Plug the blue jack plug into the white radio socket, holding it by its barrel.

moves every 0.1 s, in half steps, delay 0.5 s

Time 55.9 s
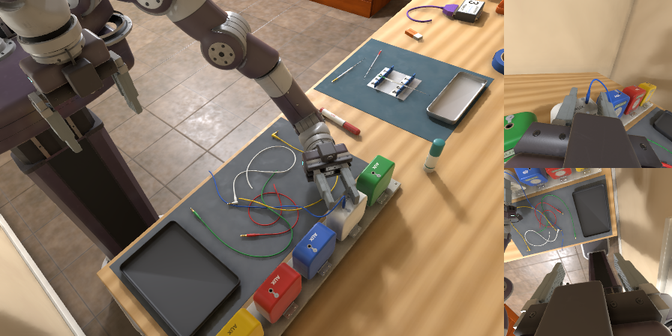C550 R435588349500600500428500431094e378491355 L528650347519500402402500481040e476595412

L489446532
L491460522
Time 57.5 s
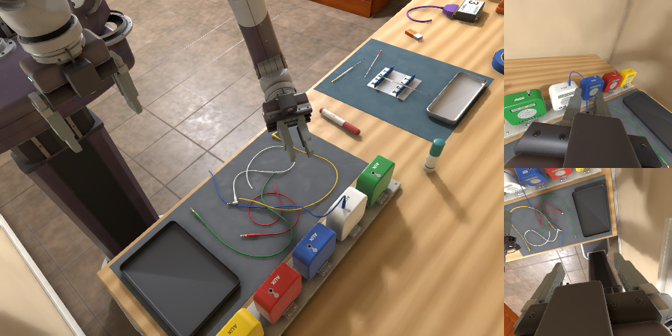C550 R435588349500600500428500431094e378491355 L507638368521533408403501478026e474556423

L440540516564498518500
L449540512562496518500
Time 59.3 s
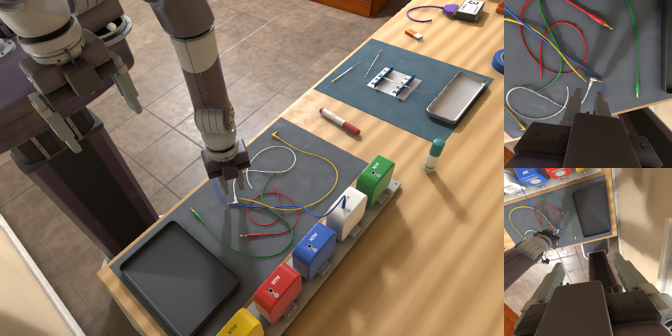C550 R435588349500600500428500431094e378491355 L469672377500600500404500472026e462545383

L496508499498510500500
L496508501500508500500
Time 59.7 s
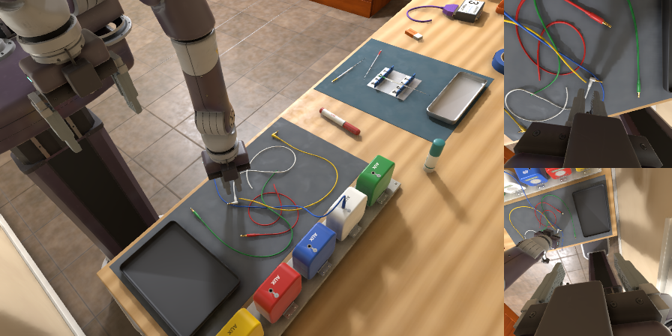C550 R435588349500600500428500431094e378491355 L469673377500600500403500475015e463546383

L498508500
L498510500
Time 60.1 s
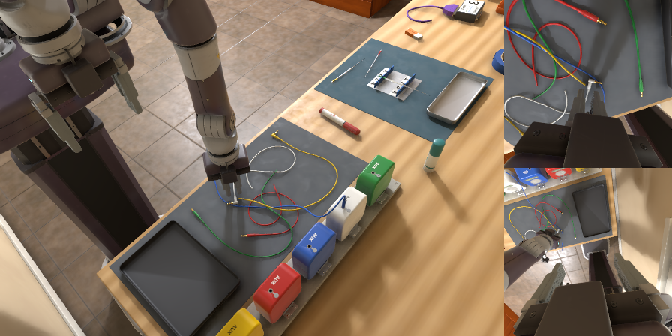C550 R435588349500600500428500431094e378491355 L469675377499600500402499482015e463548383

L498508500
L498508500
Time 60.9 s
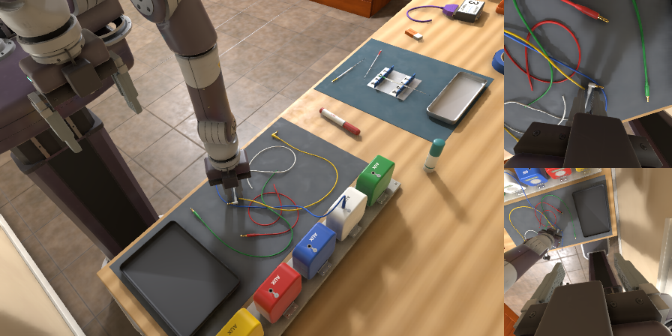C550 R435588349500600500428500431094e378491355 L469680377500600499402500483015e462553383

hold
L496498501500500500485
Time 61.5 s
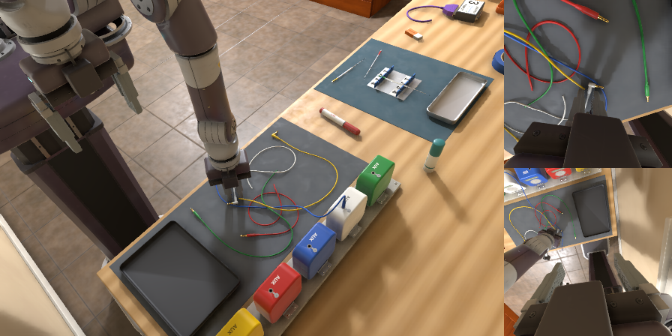C550 R435588349500600500428500431094e378491355 L469679377500600499402500483015e462553383

hold
L494486501500510500500
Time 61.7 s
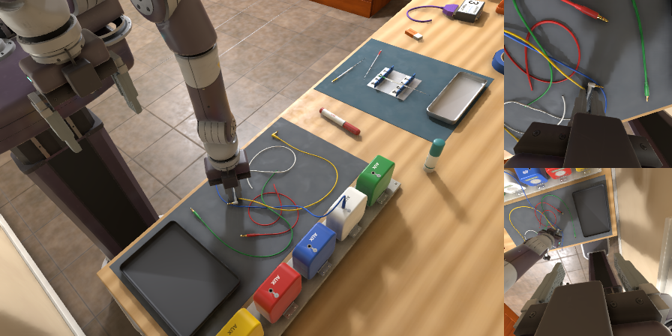C550 R435588349500600500428500431094e378491355 L469679377500600499402500483005e462553383

L490474500500522500500
L486476498500540500500
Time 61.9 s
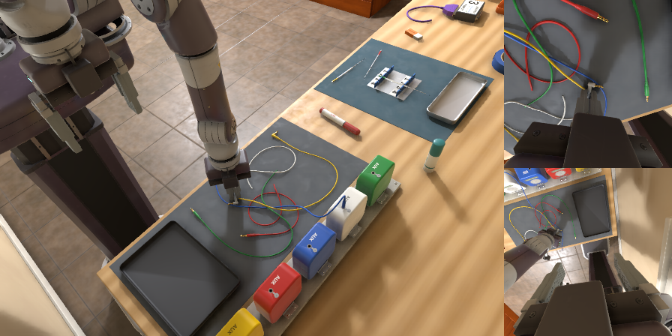C550 R435588349500600500428500431094e378491355 L469679377500600499402500483005e462553383

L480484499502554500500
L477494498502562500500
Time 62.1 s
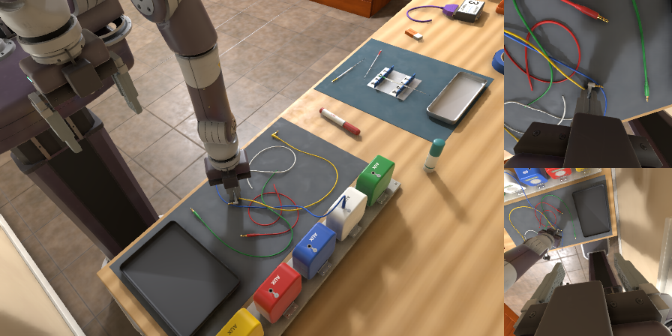C550 R435588349500600500428500431094e378491355 L469679377500600499402500483005e462553383

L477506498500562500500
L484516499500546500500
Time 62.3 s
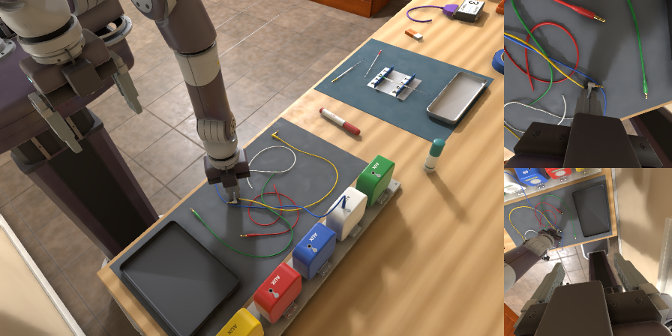C550 R435588349500600500428500431094e378491355 L469678377500600499401500488005e462552383

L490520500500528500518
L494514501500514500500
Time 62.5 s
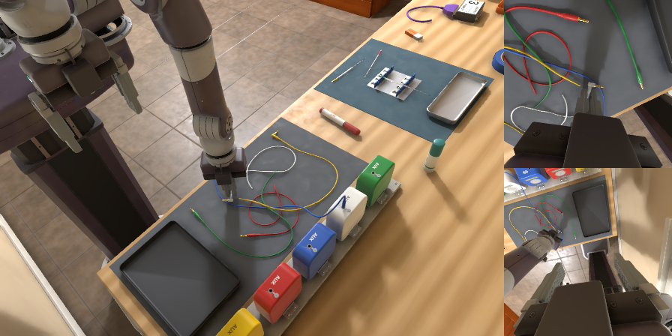C550 R435588349500600500428500431094e378491355 L467675377500600499400500505005e461549383

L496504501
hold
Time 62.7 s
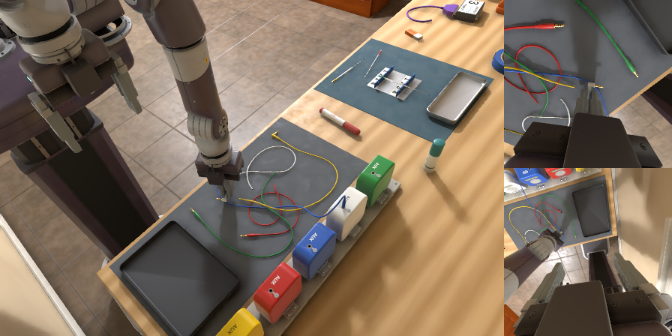C550 R435588349500600500428500431094e378491355 L465675376500600500404500528006e459548382

hold
L498496500
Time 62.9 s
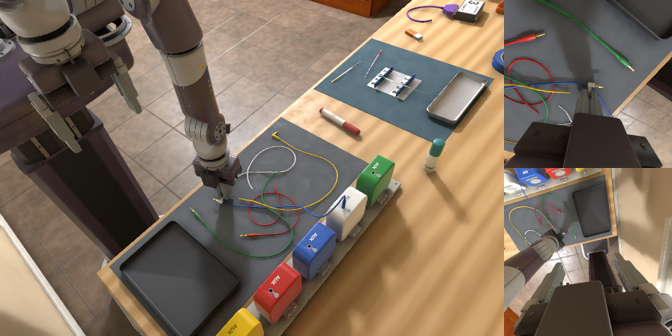C550 R435588349500600500428500431094e378491355 L464678376500600500409500542005e457550382

L498490500
L498474500
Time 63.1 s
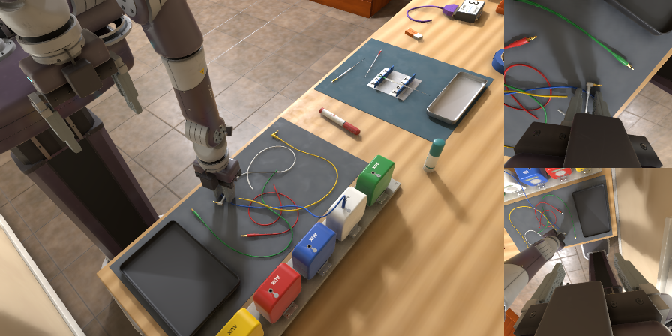C550 R435588349500600500428500431094e378491355 L463679376500600500411499546023e457552382

L498456500
L498446500
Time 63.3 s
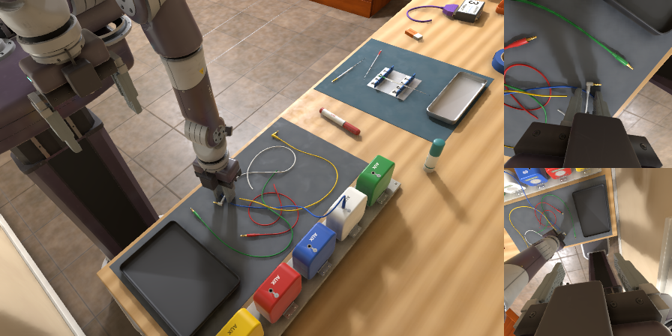C550 R435588349500600500428500431094e378491355 L463679376500600500411500546024e457552382

L496446501
L496462501
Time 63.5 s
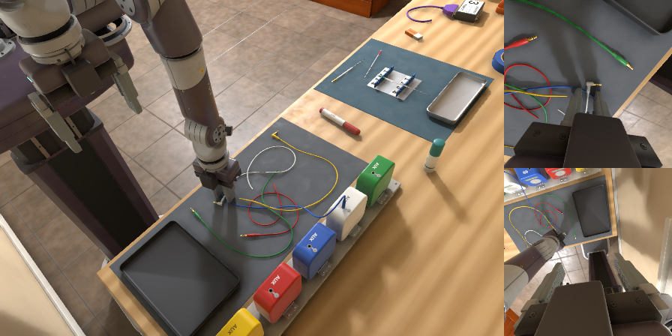C550 R435588349500600500428500431094e378491355 L463678376500600500411500546024e457552382

L496480501
L498492500
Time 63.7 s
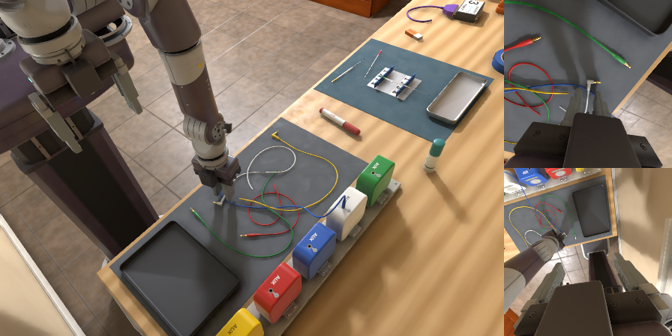C550 R435588349500600500428500431094e378491355 L463675376500600500411500546024e457550382

hold
hold
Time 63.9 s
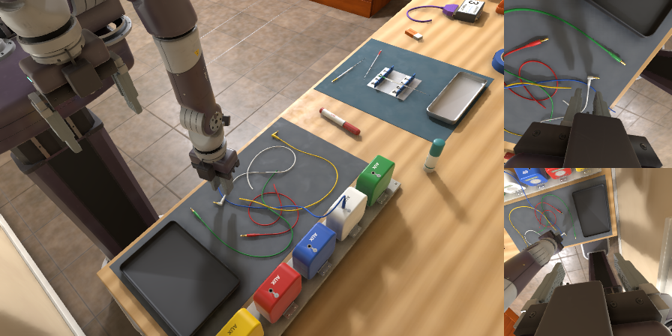C550 R435588349500600500428500431094e378491355 L463669376500600500411500546024e457544382

hold
hold
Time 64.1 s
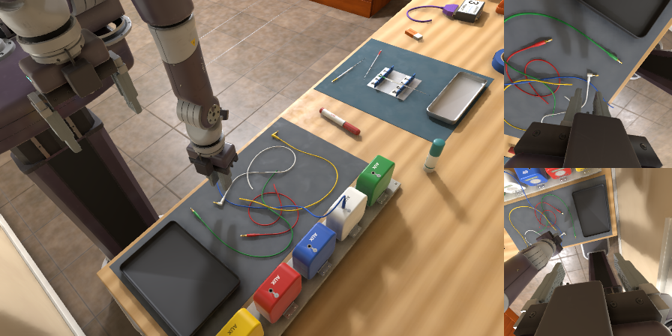C550 R435588349500600500428500431094e378491355 L463666376500600500411500546024e456539382

hold
hold
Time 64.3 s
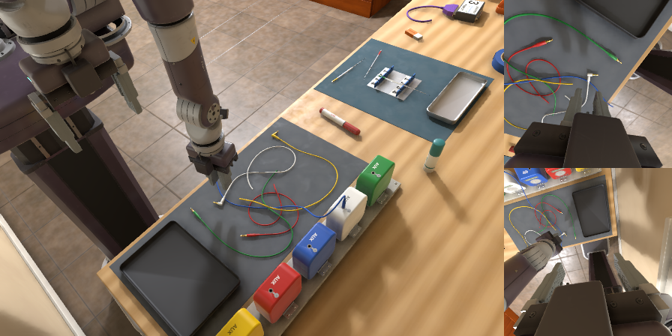C550 R435588349500600500428500431094e378491355 L463665376500600500411500546024e457538382

hold
hold
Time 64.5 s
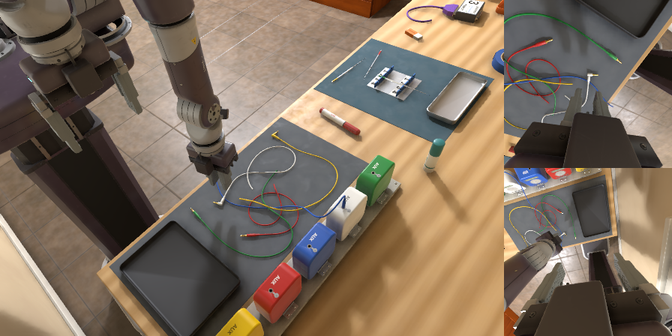C550 R435588349500600500428500431094e378491355 L463665376500600500411500546024e457538382

hold
hold
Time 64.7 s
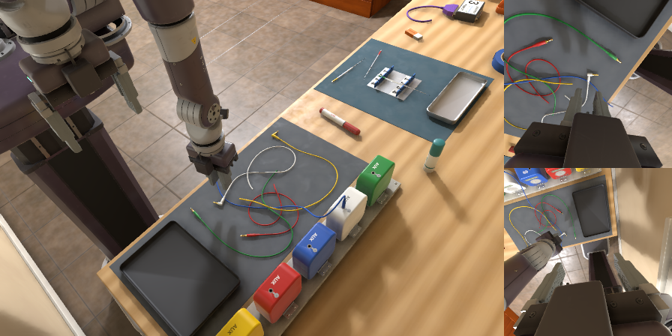C550 R435588349500600500428500431094e378491355 L463665376500600500411500546024e457538382

hold
hold
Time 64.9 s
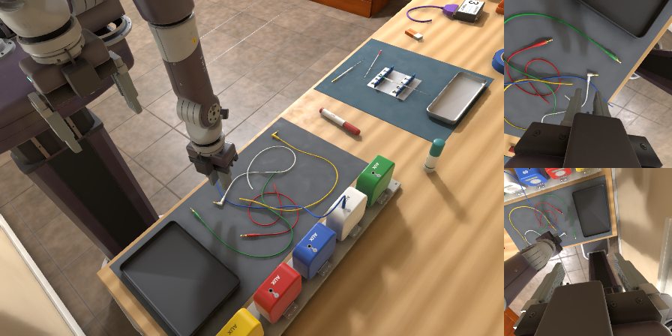C550 R435588349500600500428500431094e378491355 L463665376500600500411500546024e457538382

hold
hold
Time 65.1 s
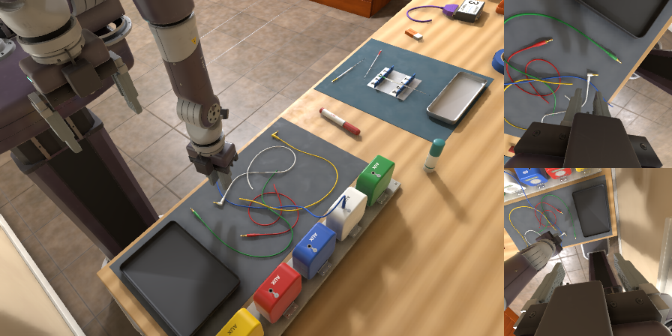C550 R435588349500600500428500431094e378491355 L463665376500600500411500546024e457538382

done
